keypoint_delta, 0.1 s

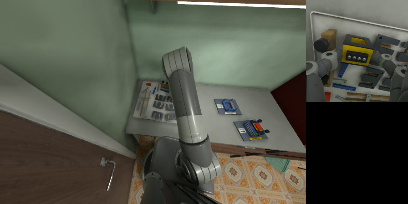R 207 755 613, 0 100 -2, -3 -2 -100, 56, tips 0 -41 176, 30 104 172, 0 38 178, -30 103 172. Base. Camera 836, 0 85 53, 100 0 0

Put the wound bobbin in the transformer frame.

R502467499499500486500501515t500515497i500494502m500478495r500494502 B500500500
